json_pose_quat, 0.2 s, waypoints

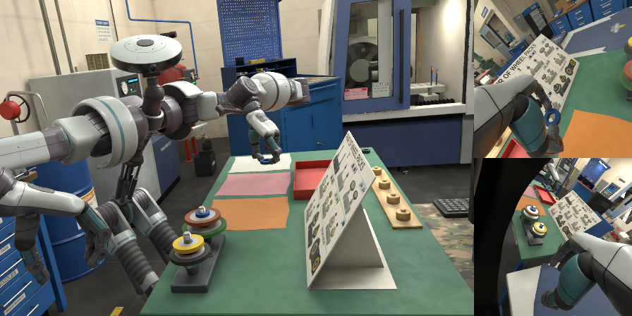R 583 -656 226, 0 -1 -100, 32 95 -1, 58, tips 21 18 154, 30 97 155, 6 97 155. L 562 50 183, 3 -1 -100, -95 32 -4, 19, tips 24 -31 133, 26 -85 135, 9 -56 78. Base. Camera 1184 -946 546, -57 77 -28, 82 57 -11
{"right": {"position": [0.583, -0.656, 0.226], "rotation": [0.000, -0.160, -0.987, 0.004], "gripper": 0.058, "thumb": [0.021, 0.018, 0.154], "index": [0.030, 0.097, 0.155], "middle": [0.006, 0.097, 0.155]}, "left": {"position": [0.562, 0.050, 0.183], "rotation": [0.010, -0.581, 0.813, -0.015], "gripper": 0.019, "thumb": [0.024, -0.031, 0.133], "index": [0.026, -0.085, 0.135], "middle": [0.009, -0.056, 0.078]}, "base": [0.000, 0.000, 0.000]}

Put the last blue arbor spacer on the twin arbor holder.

{"right": {"gripper": 0.059, "thumb": [0.022, 0.018, 0.154]}, "left": {"position": [0.563, 0.008, 0.183], "rotation": [0.010, -0.574, 0.818, -0.015], "gripper": 0.004, "thumb": [0.025, -0.032, 0.132], "index": [0.026, -0.080, 0.134]}}
